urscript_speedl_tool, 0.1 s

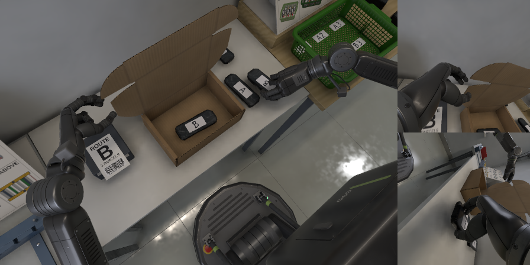R 281 759 440, -39 85 36, -74 -6 -67, 49, tips 15 13 124, 24 78 125, 7 77 126, -9 41 57, -22 41 52. L -190 571 265, 57 48 66, 72 9 -69, 29, tips 15 -25 125, 24 -69 125, 6 -69 125, -9 -40 66, -21 -39 60. Base. Camera 812, 5 94 35, 100 -5 0

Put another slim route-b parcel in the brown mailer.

speedl(in_tool([0.001, 0.005, -0.004, 0.00, 0.00, 0.00]), a=5) # right
rq_move(164) # right
set_thumb([0.005, 0.039, -0.010]) # right
set_index([-0.004, -0.019, -0.004]) # right
set_middle([-0.004, -0.020, -0.004]) # right
set_ring([-0.010, 0.007, -0.007]) # right
set_little([-0.003, 0.009, -0.006]) # right
speedl(in_tool([0.000, 0.000, 0.000, 0.00, 0.00, 0.00]), a=5) # left
rq_move(179) # left
set_thumb([0.000, 0.000, 0.000]) # left
set_index([0.000, 0.000, 0.000]) # left
set_middle([0.000, 0.000, 0.000]) # left
set_ring([0.000, 0.000, 0.000]) # left
set_little([0.000, 0.000, 0.000]) # left
set_base([0.000, 0.000, 0.00])
